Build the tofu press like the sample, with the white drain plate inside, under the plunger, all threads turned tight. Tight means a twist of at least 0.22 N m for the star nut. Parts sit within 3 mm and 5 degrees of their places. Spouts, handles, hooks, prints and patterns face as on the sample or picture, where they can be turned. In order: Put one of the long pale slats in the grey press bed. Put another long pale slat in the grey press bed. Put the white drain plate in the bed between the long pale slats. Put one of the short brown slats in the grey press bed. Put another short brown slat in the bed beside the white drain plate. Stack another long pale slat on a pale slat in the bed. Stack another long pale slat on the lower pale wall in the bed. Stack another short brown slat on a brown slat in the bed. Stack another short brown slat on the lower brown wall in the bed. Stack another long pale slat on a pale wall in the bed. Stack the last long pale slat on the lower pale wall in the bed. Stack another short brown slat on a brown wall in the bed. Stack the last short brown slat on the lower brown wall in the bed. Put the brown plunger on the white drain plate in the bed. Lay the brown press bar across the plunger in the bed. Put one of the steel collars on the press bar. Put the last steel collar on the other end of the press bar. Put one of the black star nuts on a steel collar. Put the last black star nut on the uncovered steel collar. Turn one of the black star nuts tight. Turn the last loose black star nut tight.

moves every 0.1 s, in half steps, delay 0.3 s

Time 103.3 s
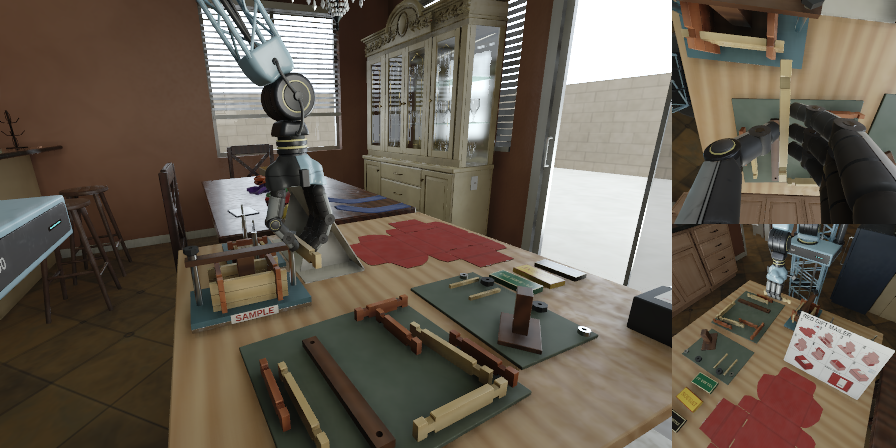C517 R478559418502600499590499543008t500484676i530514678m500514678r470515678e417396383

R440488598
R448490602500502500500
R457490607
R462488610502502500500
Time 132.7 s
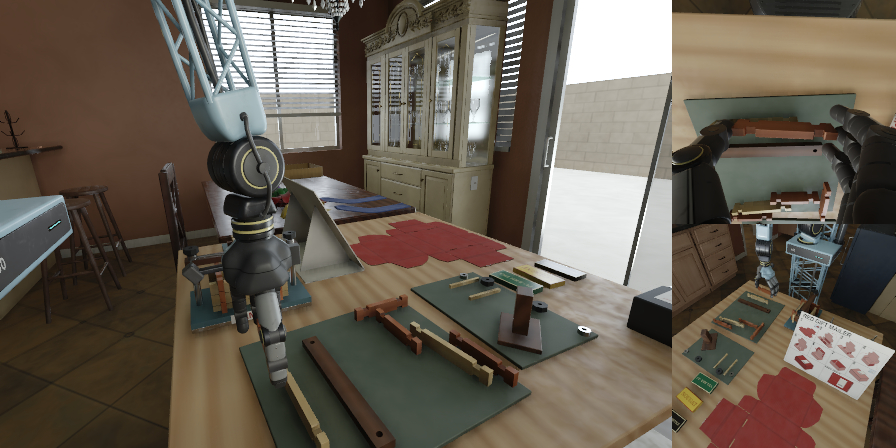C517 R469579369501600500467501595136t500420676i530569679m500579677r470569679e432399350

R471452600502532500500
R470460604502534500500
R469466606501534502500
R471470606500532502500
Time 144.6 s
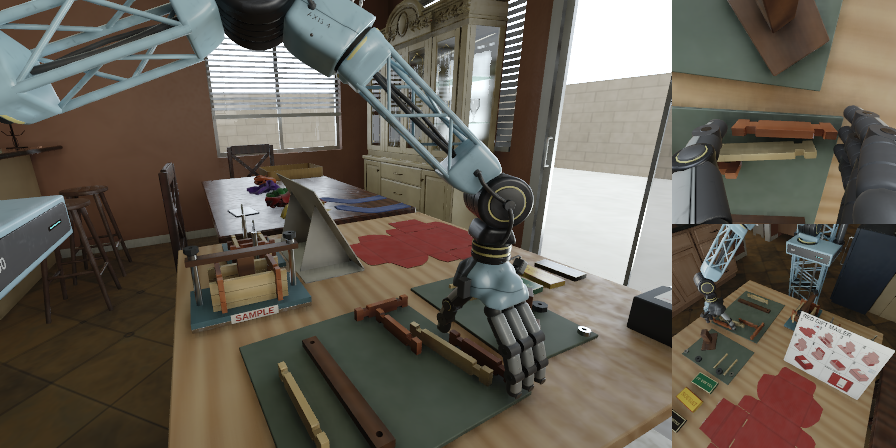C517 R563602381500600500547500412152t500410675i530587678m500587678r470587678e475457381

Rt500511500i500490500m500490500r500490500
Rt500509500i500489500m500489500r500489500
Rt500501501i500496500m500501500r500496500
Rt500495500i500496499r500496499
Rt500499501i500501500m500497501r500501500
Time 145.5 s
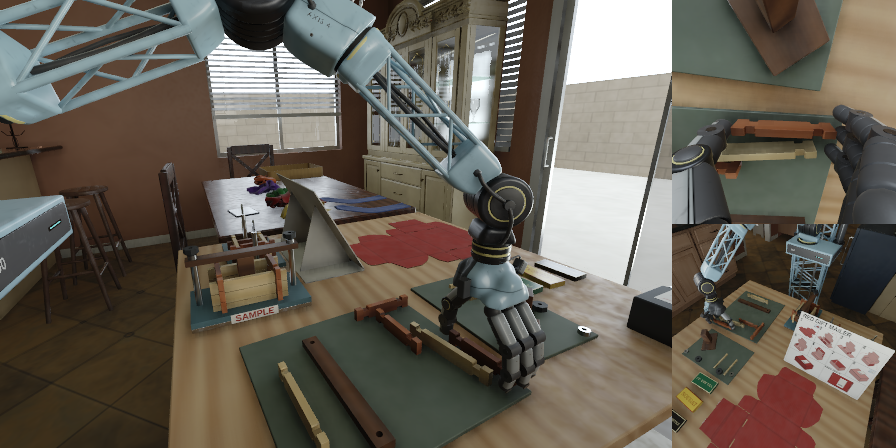C517 R563602381500600500547500412138t500417676i530573678m500579678r470573678e475457381

Rt500507501m500491501r500498500
hold
Rm500489502
hold
hold
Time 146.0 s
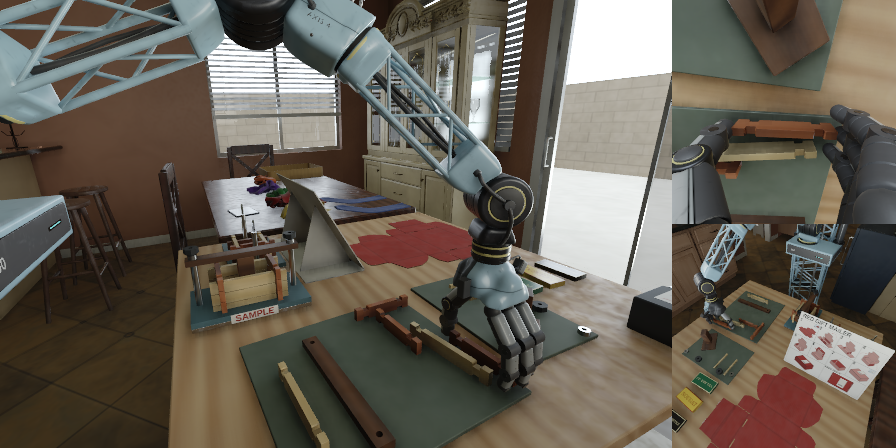C517 R563602381500600500547500412136t500421676i530568678m500580677r470569679e475457381

R500480500
R500456500
R500426500
R500408500
R500392500
R498386500500498500500
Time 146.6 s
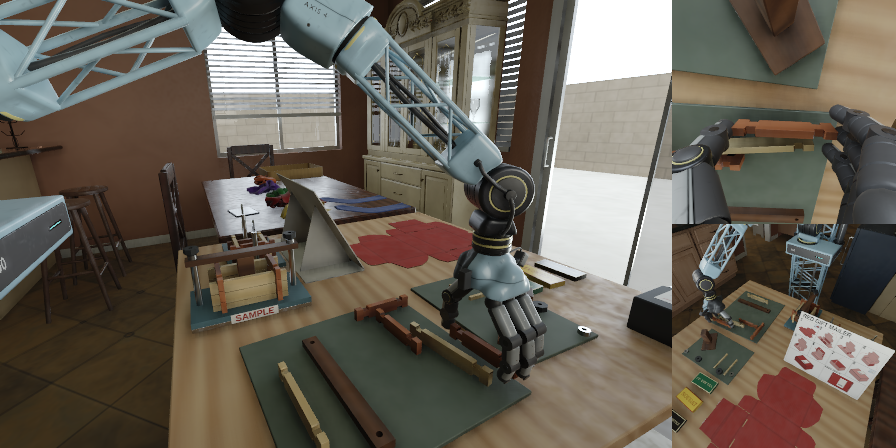C517 R563594381500600500547500412136t500421676i530568678m500579677r470569679e472452381

R492386506500496500500
R483392516500494500500
R458414537500488502500
R433438555500482502500
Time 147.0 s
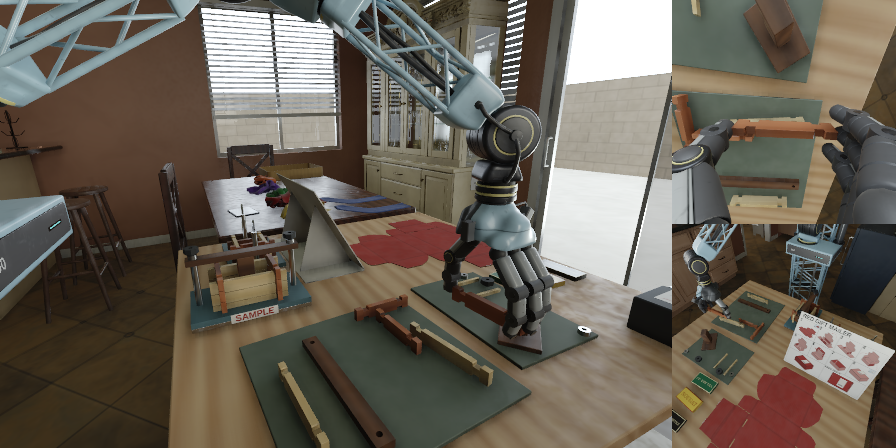C517 R563575381501600500548500412136t500421676i530568678m500579677r470569679e467442381

R416466570500478502500
R410480572500478502500
R408494572500478502500
R404496569500478500500
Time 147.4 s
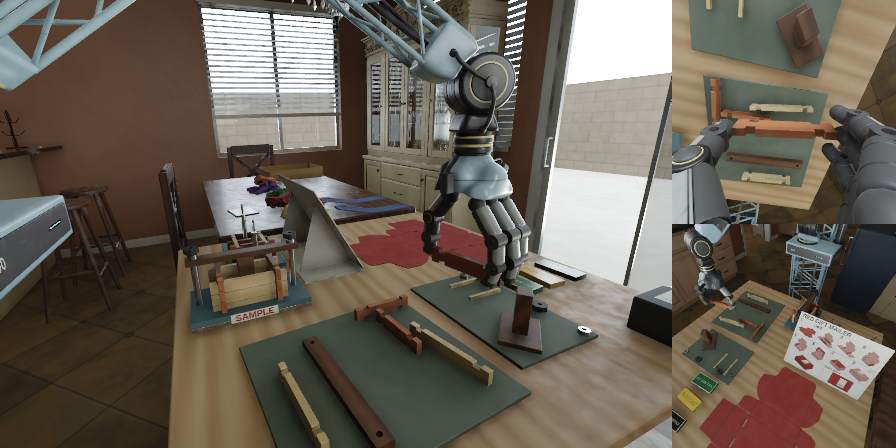C517 R553559389501600500556500417136t500421676i530568678m500579677r470569679e457428382

R402498568500478500500
R403498566500478502500
R403500566500478502500
R403500564500480502500
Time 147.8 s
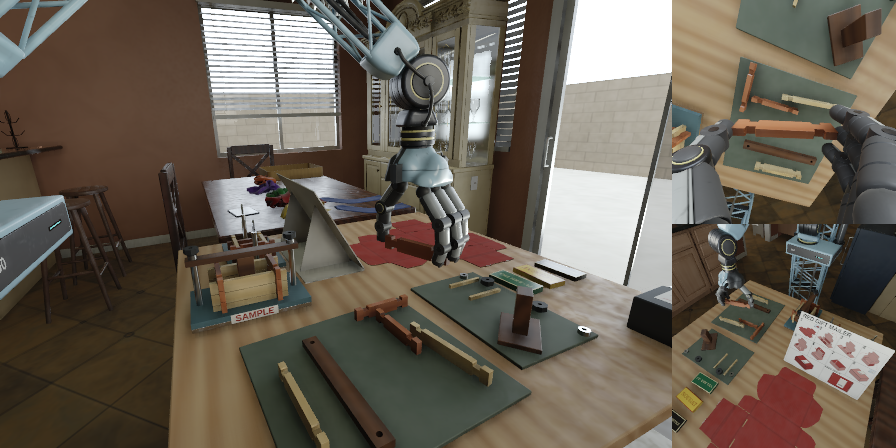C517 R531557405501600500570499428136t500421676i530568678m500579677r470569679e441415388

R401500564502480500500
R401500564501478502500
R401500564500478502500
R402498562500478502500
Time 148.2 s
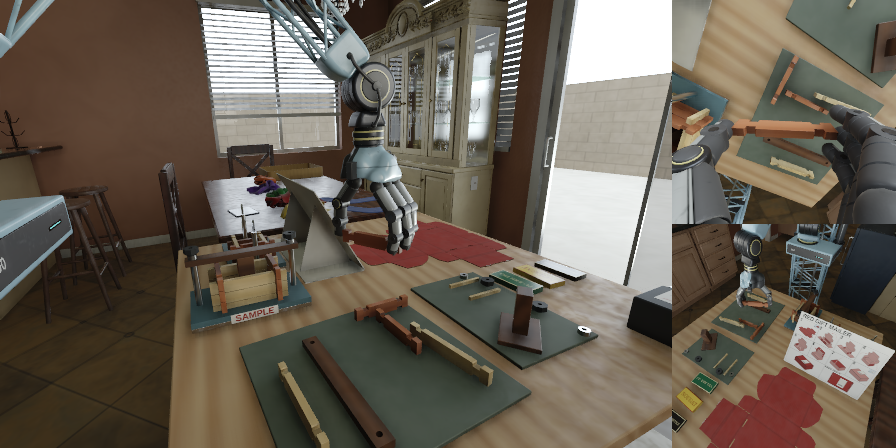C517 R514557417501600500579499438136t500421676i530568678m500579677r470569679e433409391

R401498566500478500500
R405498565502478500500
R405500567501480502500
R406500569500480502500
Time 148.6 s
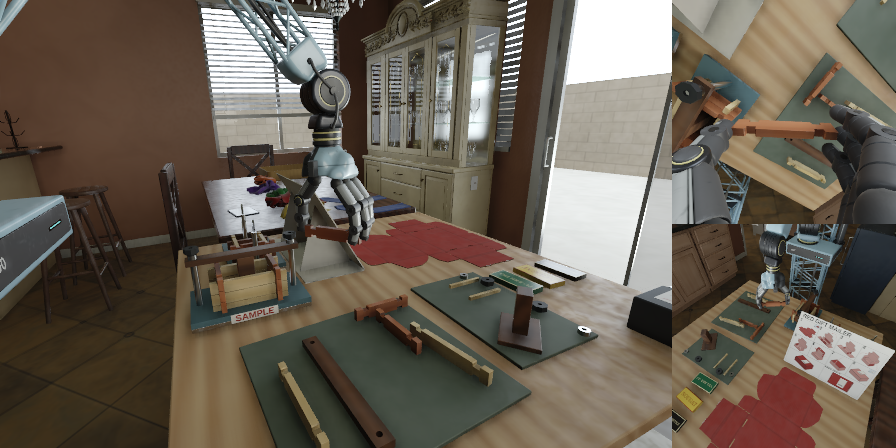C517 R491557432501600501588500453136t500421676i530568678m500579677r470569679e420403395

R405500573500478502500
R409500574500478500500
R413500575502478500500
R414498579501478502500
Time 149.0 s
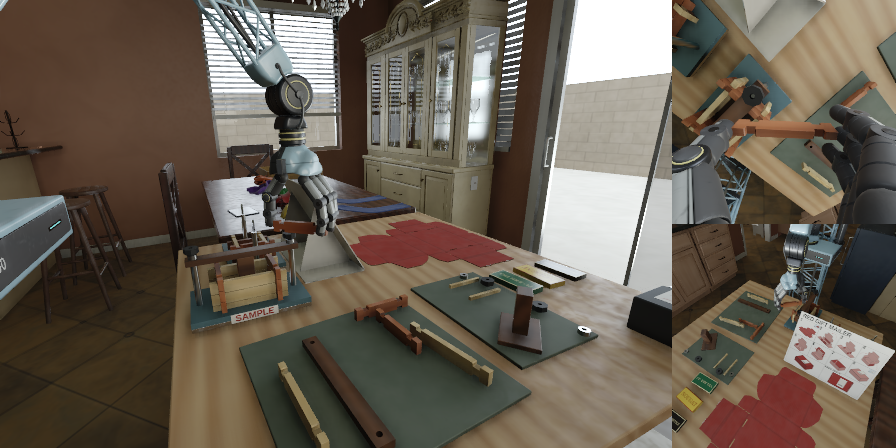C517 R472557446500600501594500467136t500421676i530568678m500579677r470569679e410400399

R417498584501478502500t500505501m500488503
R420498587500478500500
R424500588500478500500
R429498594502480500500
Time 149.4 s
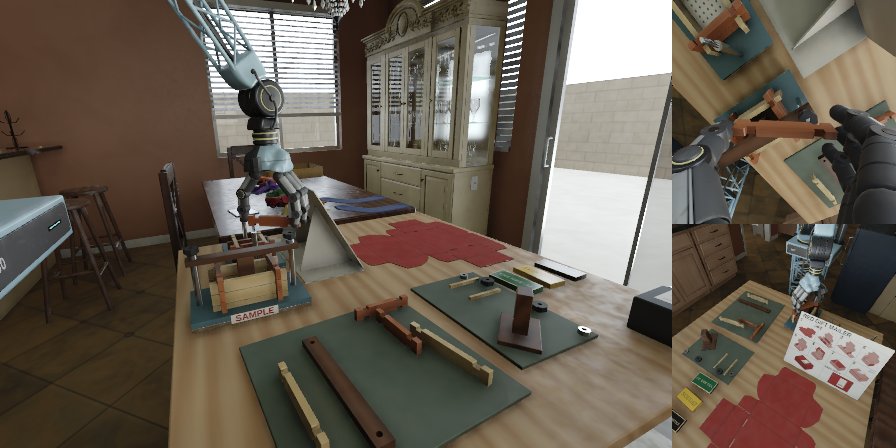C517 R454557462500600501598501482136t500420676i530568678m500579677r470569679e403400404

R435500595501480502500
R440500600502478500500
R444504601500478500500
R447508604502478500500
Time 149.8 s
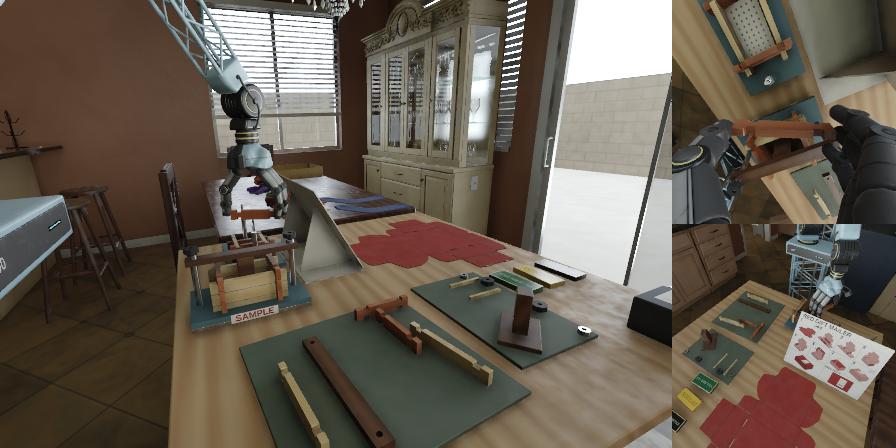C517 R439556481499600501600501497136t500419676i530568678m500578678r470569679e398402412

R451514605502478500500
R455520604502478500500
R459530605502478500500
R464540602502480500500
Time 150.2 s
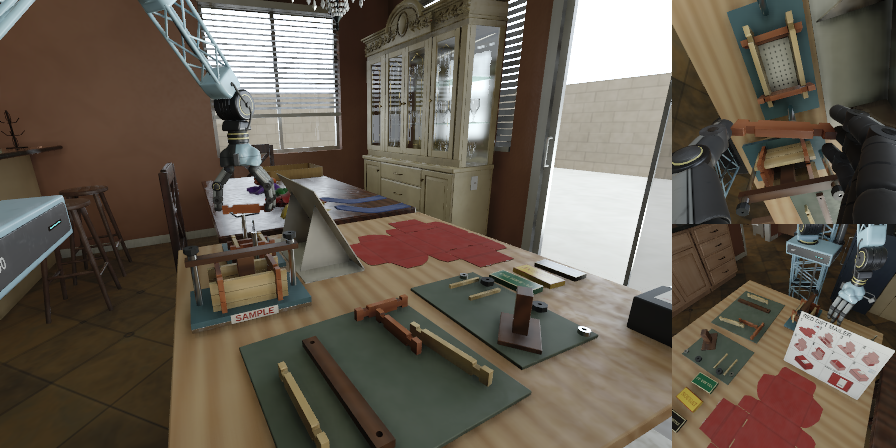C517 R429558499499600501599501511136t500419676i530568678m500578678r470569679e395407420

R470554594502480500500
R473568584502478500500
R481580561502480500500
R488582540502484499500
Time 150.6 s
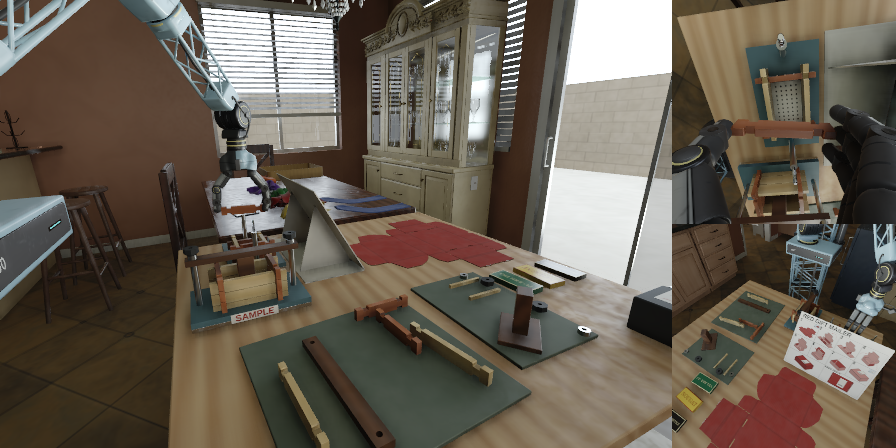C517 R420566523498600501596501528136t500419676i530568678m500578678r470569679e395423437

R495566519502490499500
R499548506
R502524500
hold
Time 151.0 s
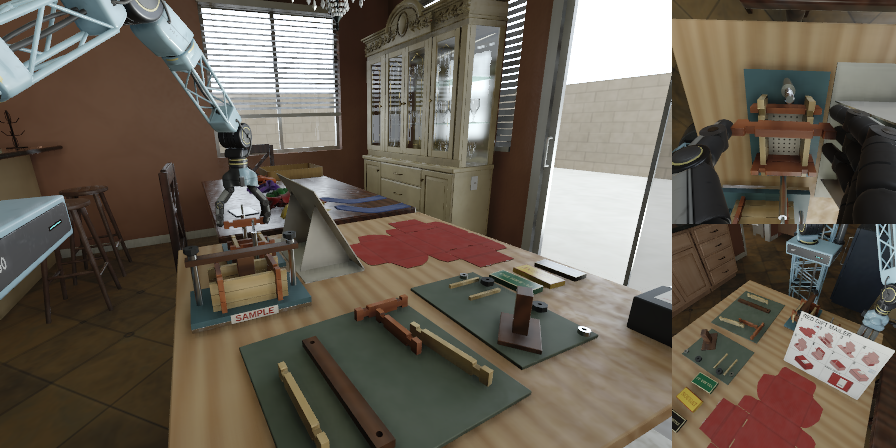C517 R417580532498600501592501538136t500419676i530568678m500578678r470569679e396434445

hold
hold
hold
hold
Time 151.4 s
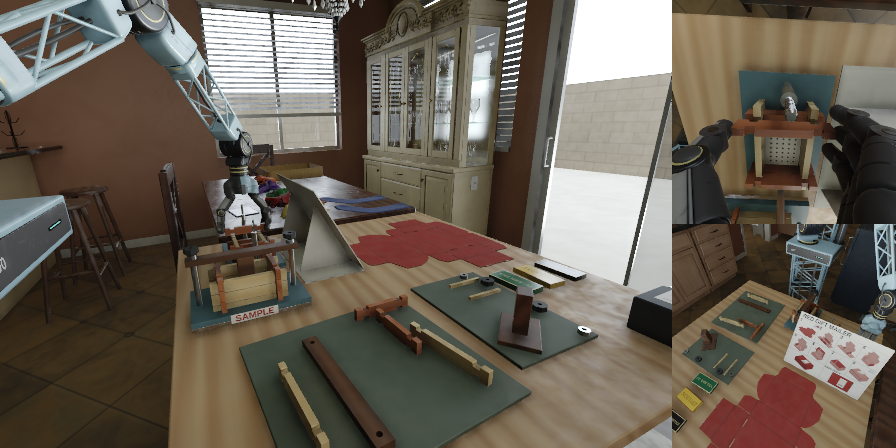C517 R417585533499600501592501539136t500419676i530568678m500578678r470569679e396438448

R500500500
R500504500
R502506500
R502506500499500498500
R502506500
R500508502
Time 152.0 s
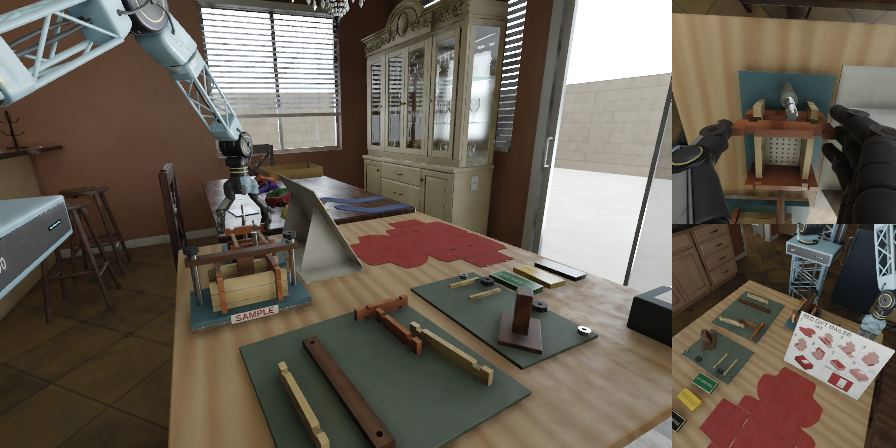C517 R417586533499600501592501539136t500419676i530568678m500578678r470569679e396438448

R502510500
R502510499
R500510498
R500510500
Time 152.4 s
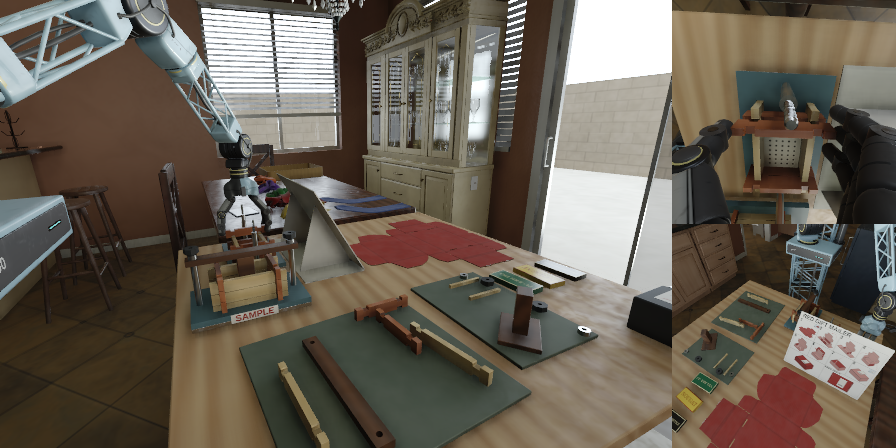C517 R418587533500600501592500539136t500419676i530568678m500578678r470569679e396440449

R500510500
R500508500
R500508498
R500508498
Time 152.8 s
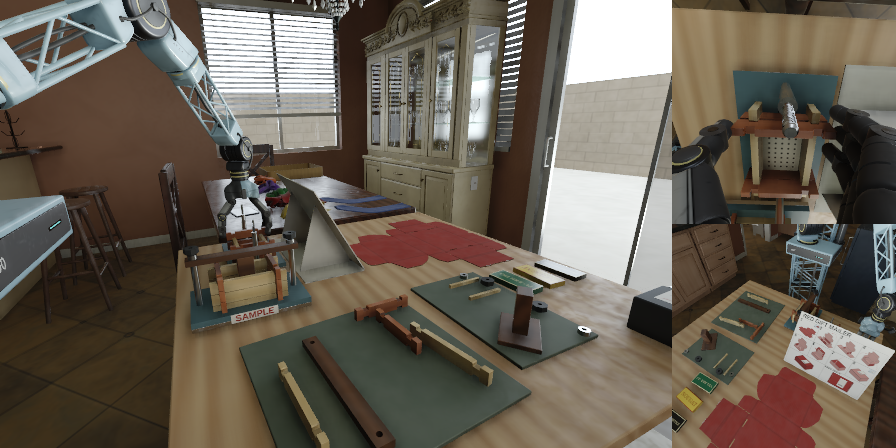C517 R418589533500600501592500539136t500419676i530568678m500578678r470569679e396441450

R500508500
R500504500
R500498500
hold
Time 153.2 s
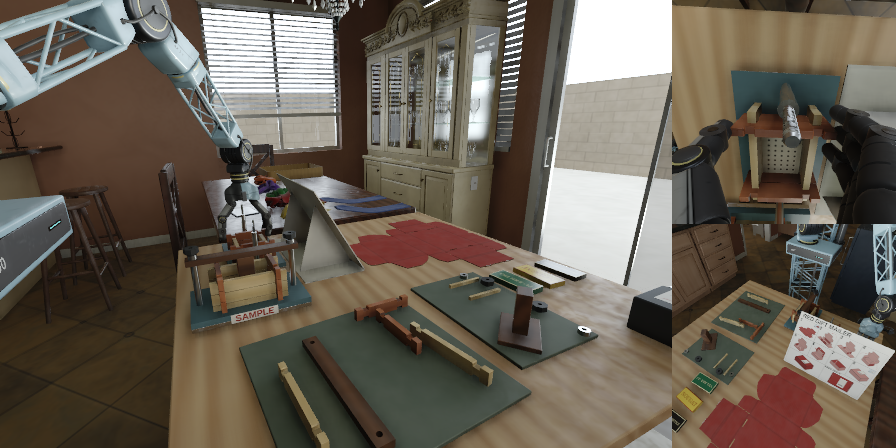C517 R418591533500600501592500539136t500419676i530568678m500578678r470569679e396442451

hold
R500500498
hold
hold
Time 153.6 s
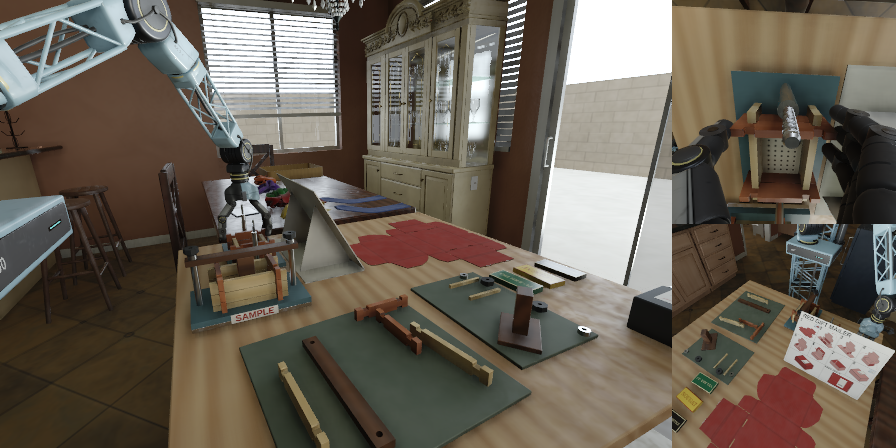C517 R418591533500600501592500539136t500419676i530568678m500578678r470569679e396442450

R500500500t500504501m500493501
Rt500501500m500498500
Rt500499500m500501500
R500498500i500501500r500501500
R500496500t500499500i500502500m500501500r500502500
R500492500t500499500
R500478498t500496500i500504500m500503500r500504500
R500462498t500495500i500510500m500506501r500510500
R500456498t500495500i500512500m500509500r500514499
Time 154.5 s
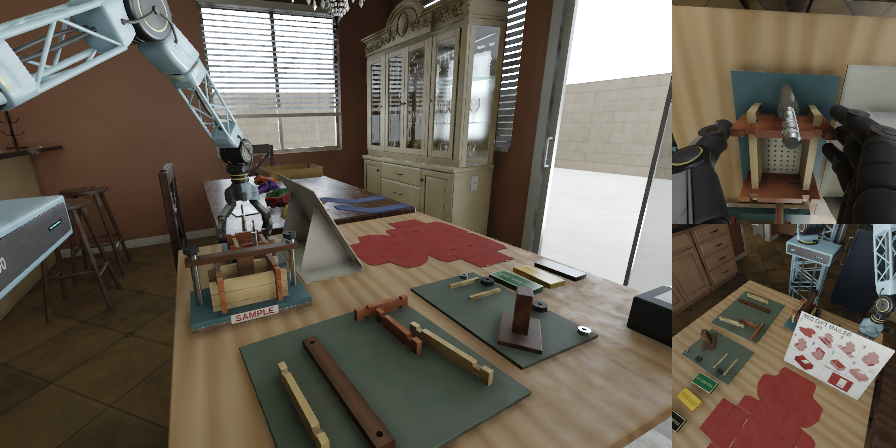C517 R418591533500600501592500539140t500418676i530569678m500580677r470569679e396442450

R500462500i500512499m500505500r500512499
R500476500m500501500
Ri500504500m500498501
Ri500502500m500497500
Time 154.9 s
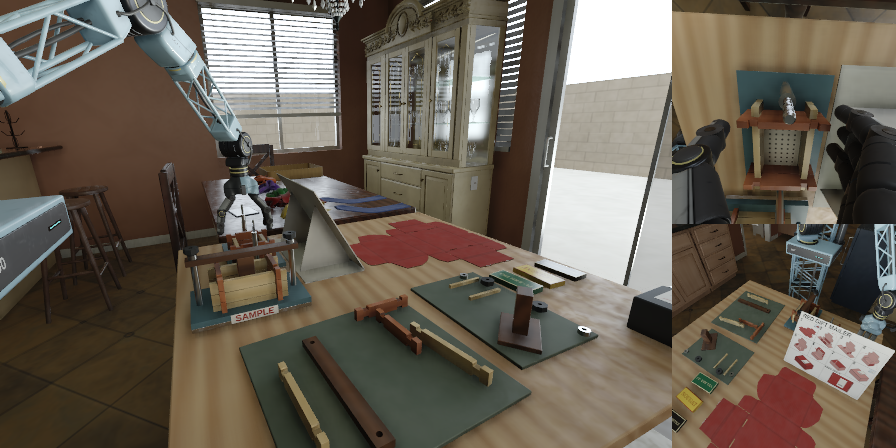C517 R418584533500600501592500539152t500413676i530580679m500588678r470581679e395437448

hold
R500496500t500504500i500498500m500498500r500498500
R500480498t500507500i500494500m500496500r500495500
R501460494t500510500i500491500m500493500r500492500
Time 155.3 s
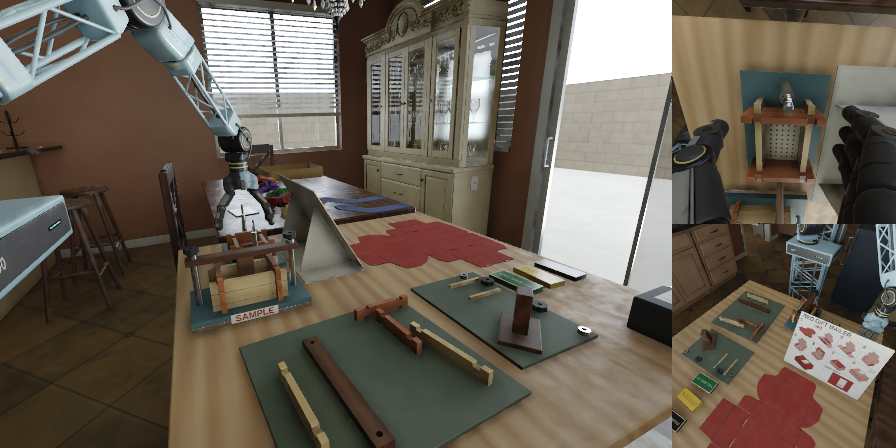C517 R418582533500600501592500539151t500412676i530586678m500586678r470585678e395436447

R506434485t500511500i500490500m500490500r500490500
R509418471t500509500i500489500m500490500r500489500
R518414451t500507500i500489500m500489500r500489500
R524422430t500505500i500489500m500489500r500489500
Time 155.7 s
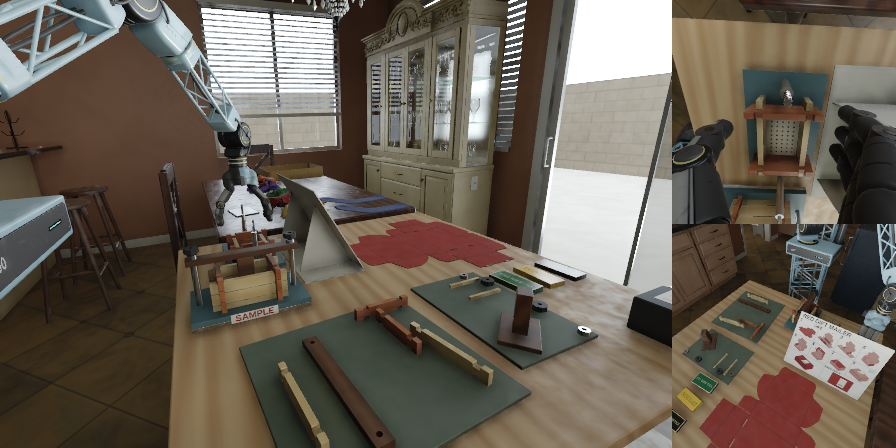C517 R418574532500600501592500539134t500421676i530577678m500579678r470577678e395432444

R532438413t500505500i500489500m500489500r500489500
R537454402498498501500t500506500i500488500m500489500r500488500
R538472396t500508500i500488500m500488500r500488500
R539482392t500509500i500488500m500488500r500488500
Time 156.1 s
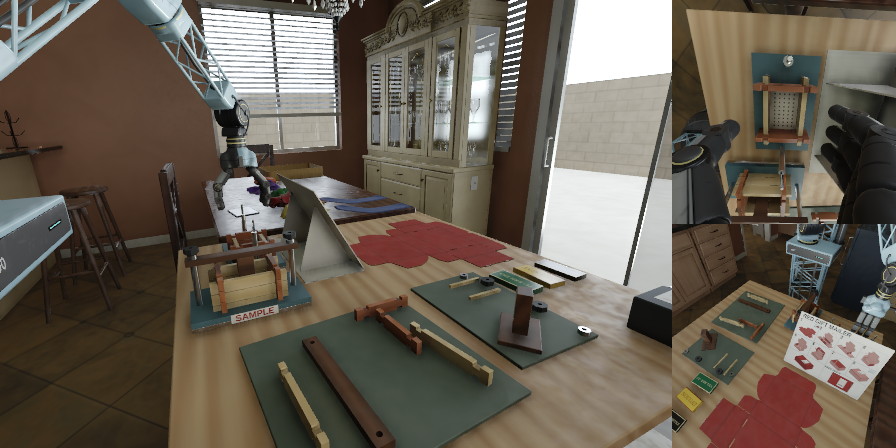C517 R423559519500600502592500539114t500428676i530564678m500566678r470564678e395417431

R539492392498498500500t500509500i500488500m500488500r500489500
R539498392t500510500i500488500m500488500r500488500
R539506392t500510500i500488500m500488500r500488500
R539510392t500510500i500488500m500488500r500488500
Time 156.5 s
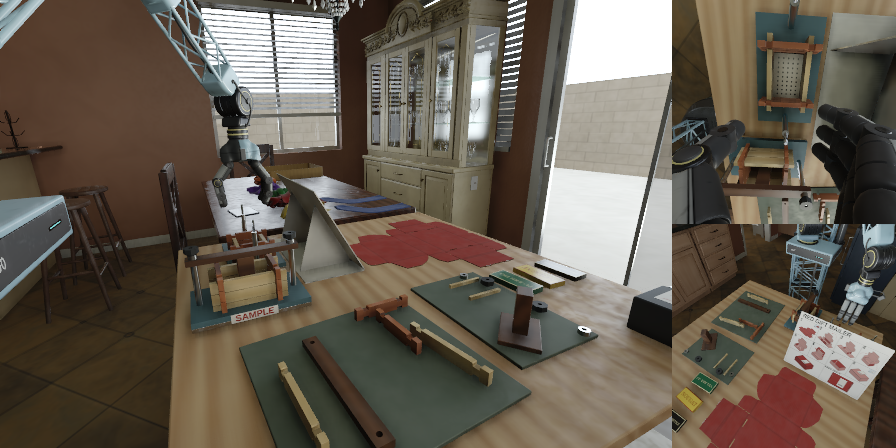C517 R431554497500600501591500540092t500437676i530550678m500552678r470550678e398406417

R540514390498498500500t500510500i500488500m500488500r500488500
R539516392t500510500i500488500m500488500r500488500
R539516392t500511500i500488500m500488500r500488500
R539516394t500512500i500490500m500488500r500489500
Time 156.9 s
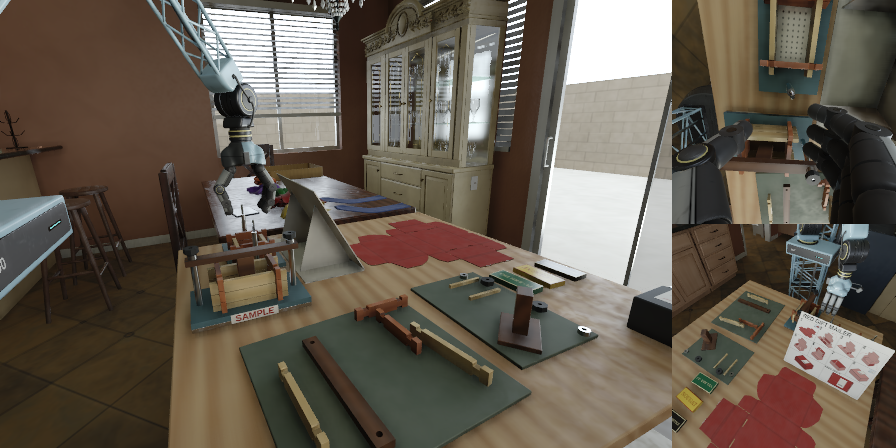C517 R439556475500600501591500541068t500447676i530536678m500538678r470536678e401400407

R537516392500498502500t500512500i500495500m500495500r500495500
R539518392t500512500i500496500m500495500r500496500
R539516392498498500500t500512500m500497500
R539518394t500513500
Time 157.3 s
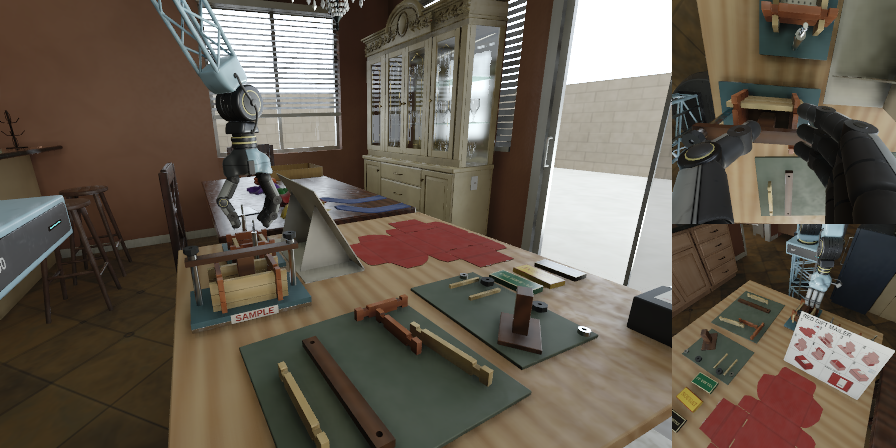C517 R447559454499600501591500542043t500459676i530524678m500525678r470524678e406397397

R537518394t500504498i500498499m500498499r500497499
R539518392t500510496i500494498m500494498r500494498
R539516392500498500500t500503500i500501500m500499500r500500499
R539516394t500502500i500499500r500499500
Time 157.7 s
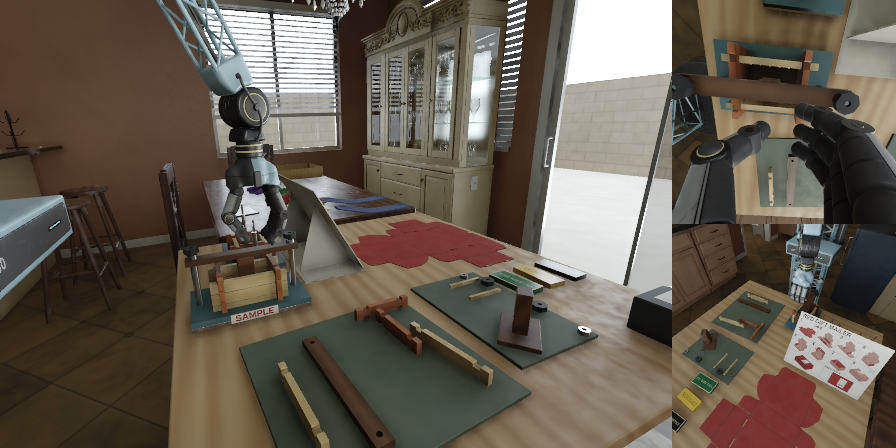C517 R455563432500600501590500543028t500472676i530522678m500523678r470522678e411395388

R539516392498498500500t500506499i500498500m500498500r500498500
R539516392t500499501i500502501m500502501r500502501
R537516392t500501500i500501500m500500501r500501500
R539516394t500498502i500503501m500502501r500503501
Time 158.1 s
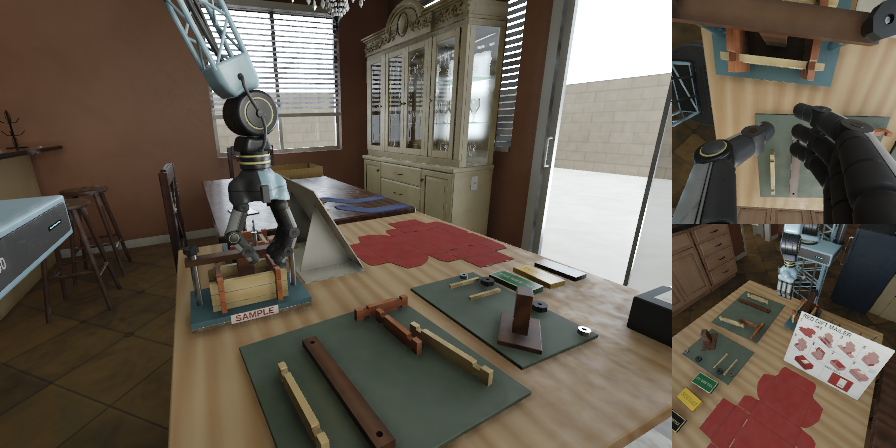C517 R463566410500600501590500544022t500475675i530520677m500521678r470520677e417395378

R539518394498498500500t500499501m500501500
R539520394
R539526394
R538532396
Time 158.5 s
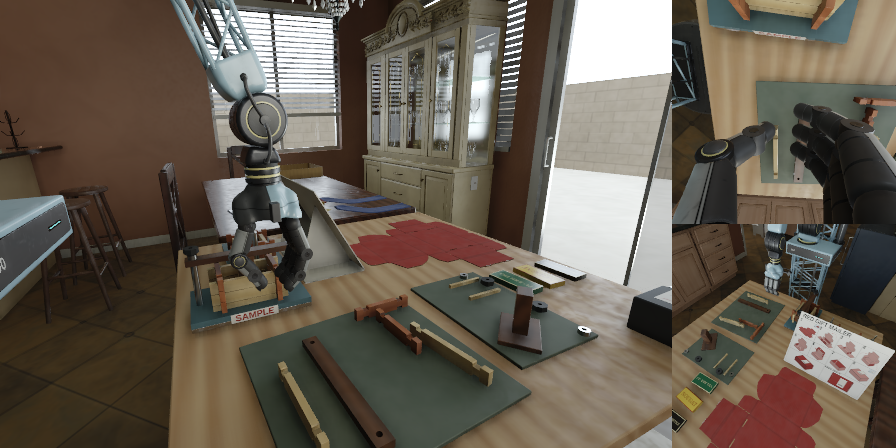C517 R471570388500600501589500545023t500476676i530521678m500521678r470521678e424396367

R535544402500498500500
R533554409
R527564426
R519568449
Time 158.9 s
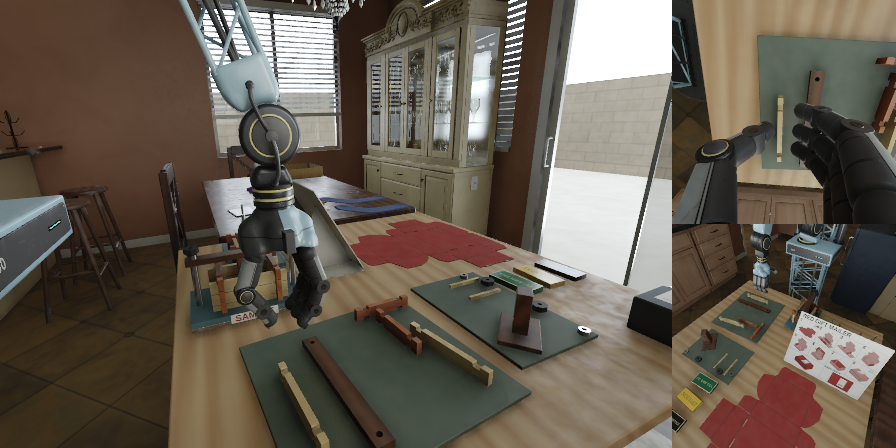C517 R478577367499600501589500546023t500475676i530522678m500522678r470522678e434401356

R511560474
R505544487
R501522496
hold
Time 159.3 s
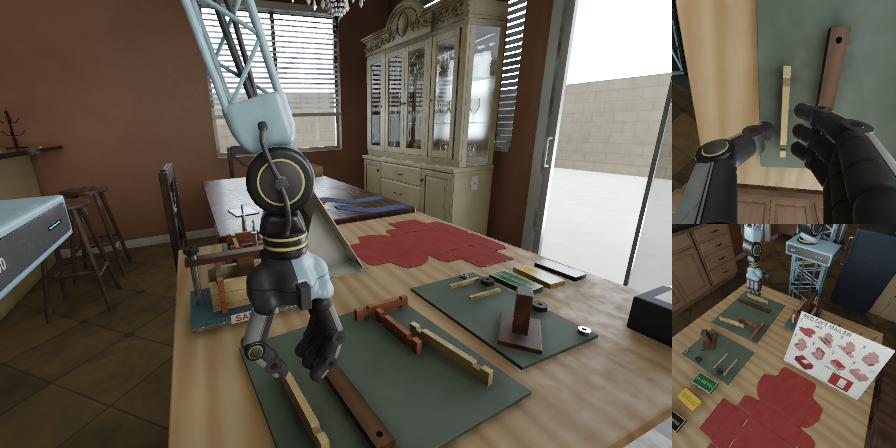C517 R483590356499600501589501546023t500475676i530522678m500522678r470522678e447410349

R500500502
hold
R498502501
R497512503498498500500
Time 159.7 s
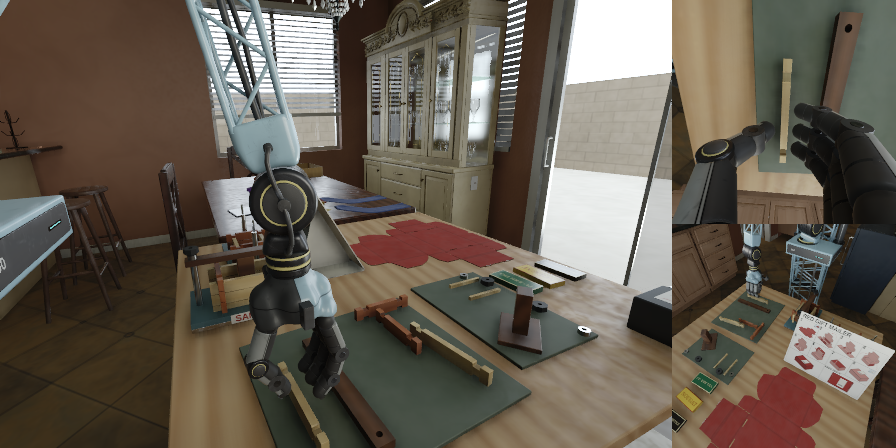C517 R483593355500600501589500546023t500475676i530522678m500522678r470522678e449412349

R499526506
R500534506
R500534500
R498528500
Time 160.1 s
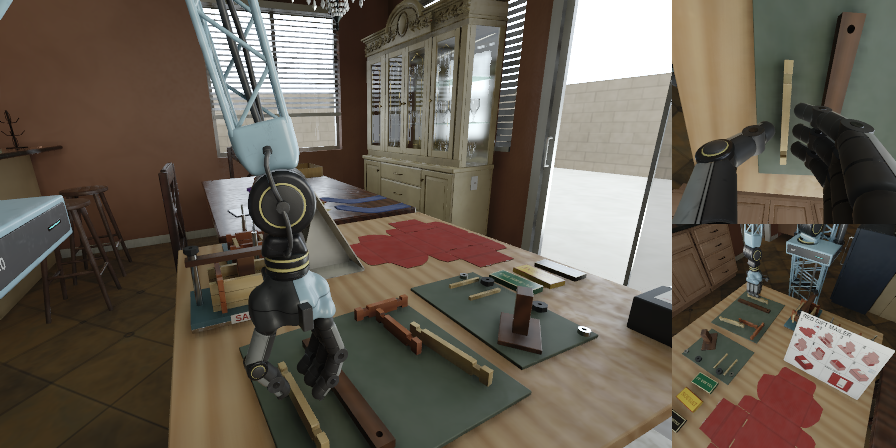C517 R483595356500600500588500547023t500475676i530522678m500522678r470522678e451414351

R500522500
hold
R500504500
hold
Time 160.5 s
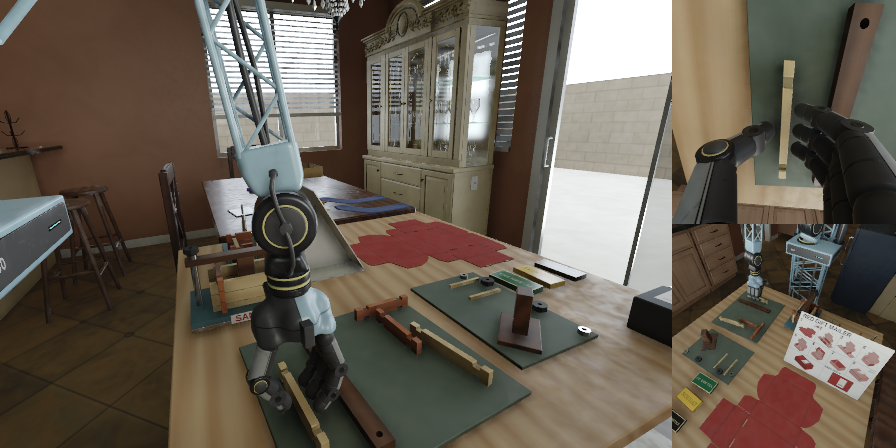C517 R483601356500600500588501547023t500475676i530522678m500522678r470522678e456419352

hold
Rt500504500i500496500m500496500r500496500
Rt500505500i500494500m500495500r500495500
Rt500505500m500495500r500495500
Rt500505500i500494500m500495500r500495500
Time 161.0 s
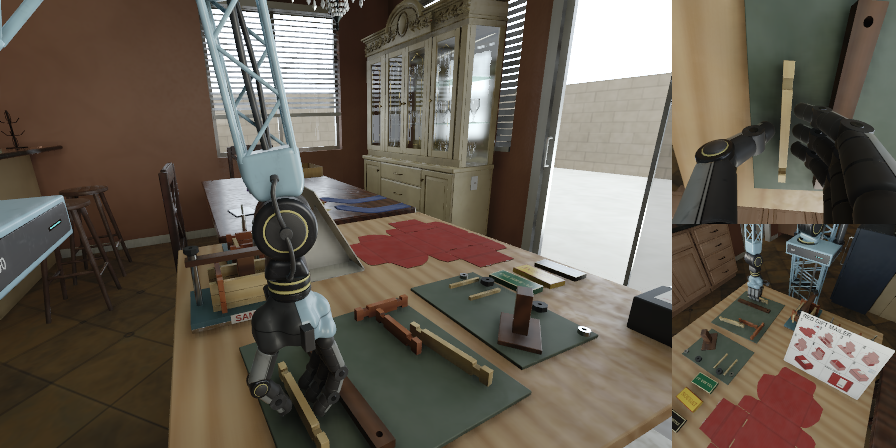C517 R483602356500600500588500547022t500476676i530521678m500521678r470521678e456419353

Rt500505500i500494500m500495500r500495500
Rt500505500i500494500m500495500r500495500
Rt500501500i500499500m500495500r500498500
Rt500502499i500498499m500499499
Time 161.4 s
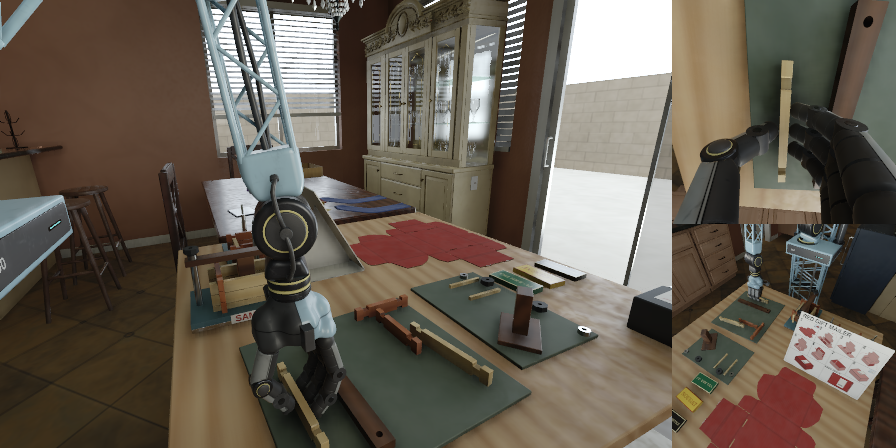C517 R483602356500600500588500547011t500481676i530515679m500515678r470515678e456419353

Rt500505498i500497499m500498499r500497499
Rt500509496i500495498m500497498r500496498
hold
Rt500509497i500495498r500495498
Rm500496498
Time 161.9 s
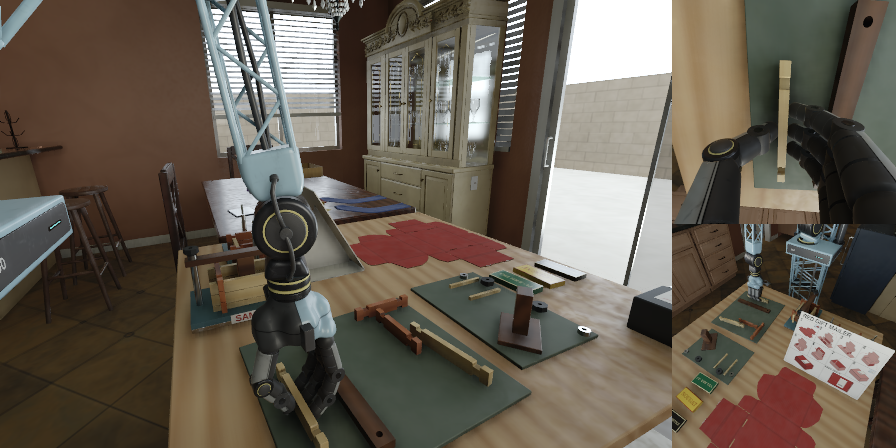C517 R483602356500600500588500547009t500482676i530513679m500514678r470514679e456419353

hold
Rm500496499
R500490500
R500476500
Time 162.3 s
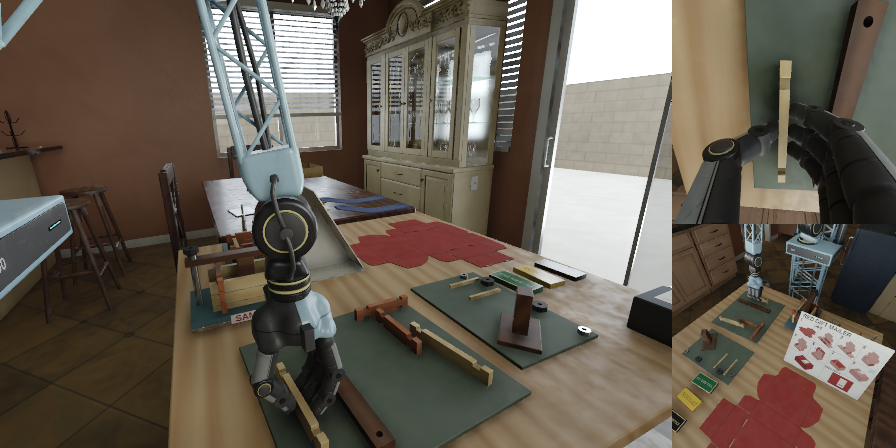C517 R483602356500600500588500547008t500483676i530513679m500514678r470514678e456419353

R497454503
R494432509
R490414522
R482406539
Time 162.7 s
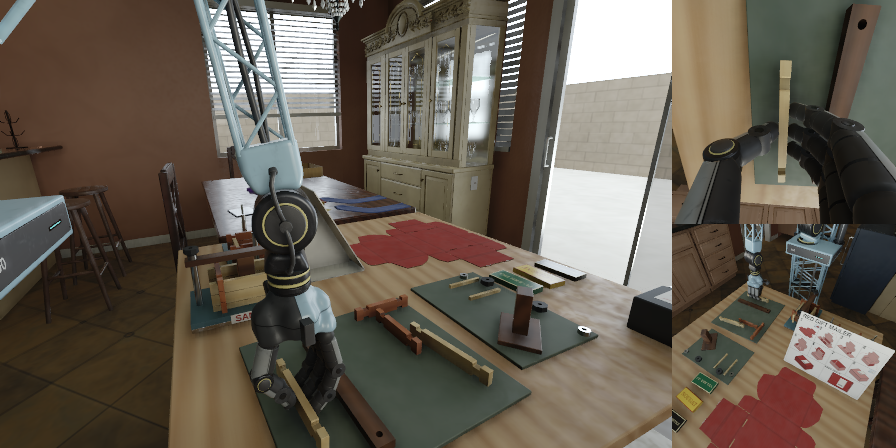C517 R482597356500600500588500547008t500483676i530513679m500514678r470514678e453416352

R475410560500502500500
R466420576
R462436587500502500500
R460448595500502500500
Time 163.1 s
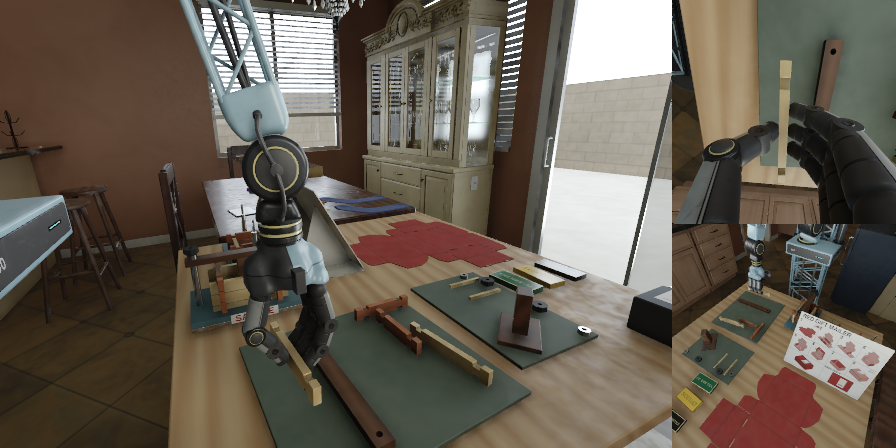C517 R479579363500600500588500547008t500483676i530513679m500514678r470514678e436402355

R456460600
R456468602500502500500
R455478604
R455484606502502500500
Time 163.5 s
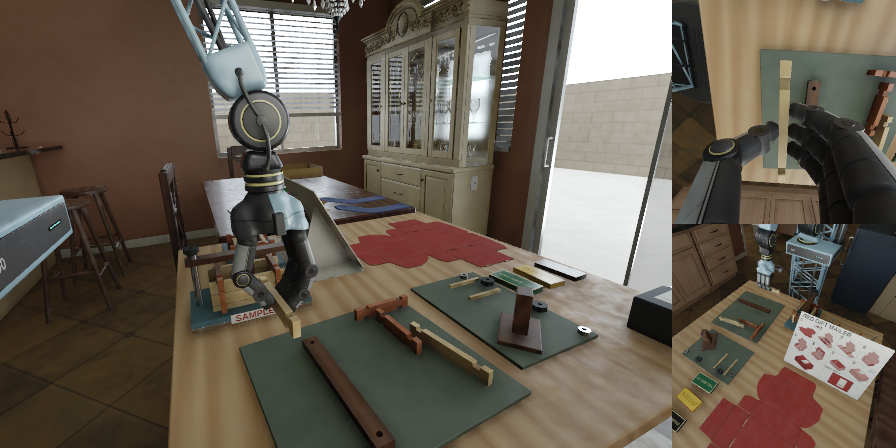C517 R472568380501600499589499545008t500483676i530513679m500514678r470514678e425395362

R454488608502502500500
R455492606
R455494606500502500500
R453498606
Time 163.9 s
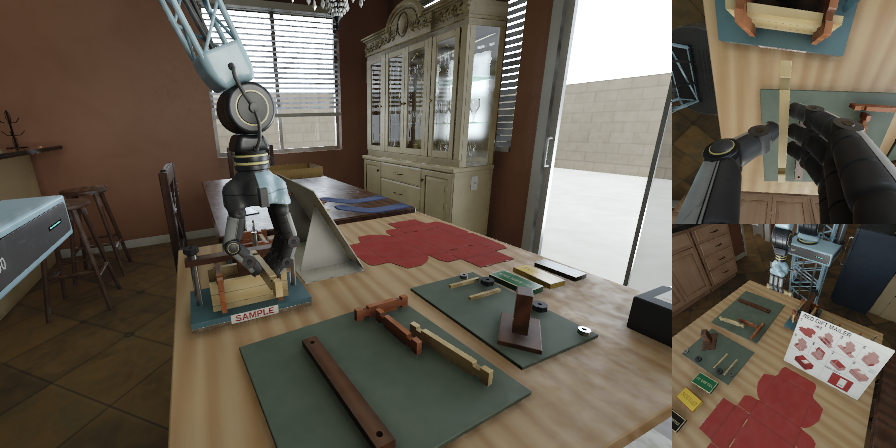C517 R463564401501600499590499544008t500483676i530513679m500514678r470514678e415392373

R452498608502502500500
R454498608
R455496606502502500500
R453496606
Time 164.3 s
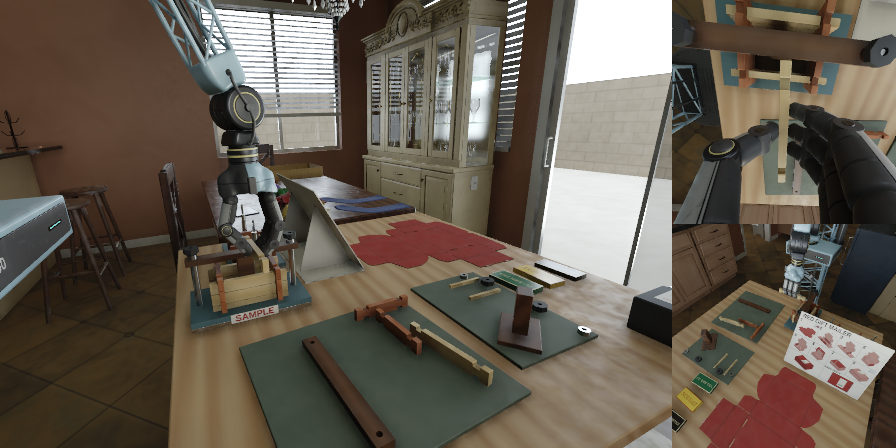C517 R452563426502600499590499543008t500483676i530513679m500514678r470514678e408394387

R453498606502502499500
R453498606
R454498608
R454496608502502500500
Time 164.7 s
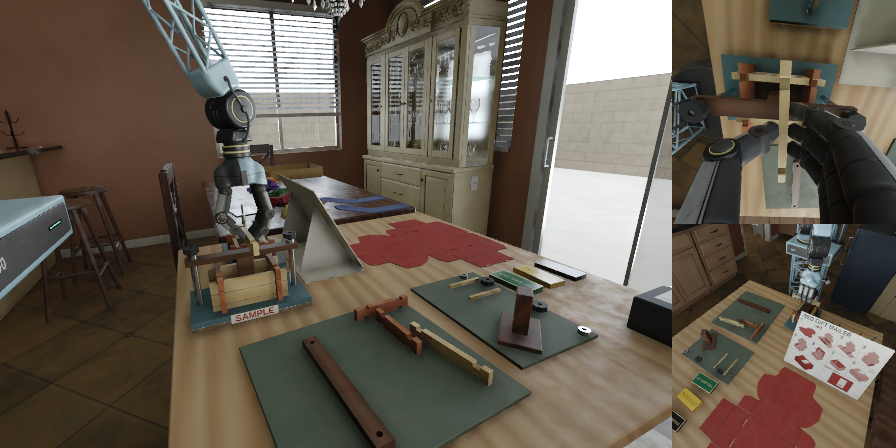C517 R443562448502600499591499542008t500483676i530513679m500514678r470514678e402396397

R455496606
R453496606500502500500
R455498606500502498500
R453498606
